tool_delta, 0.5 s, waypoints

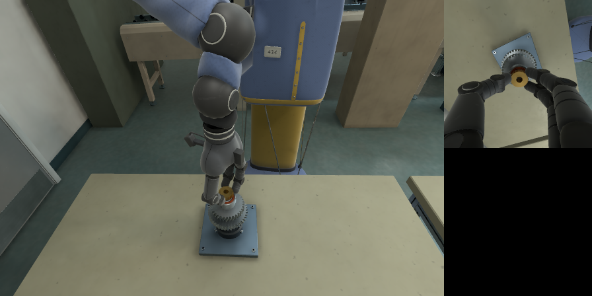R -25 464 360, 0 100 1, 52 -1 85, 24, tips 0 -23 176, 15 23 178, -15 23 178. Base. Camera 649, -5 67 74, 100 7 0

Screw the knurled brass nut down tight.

R502501500501500611485t500528486i500477491m500476490
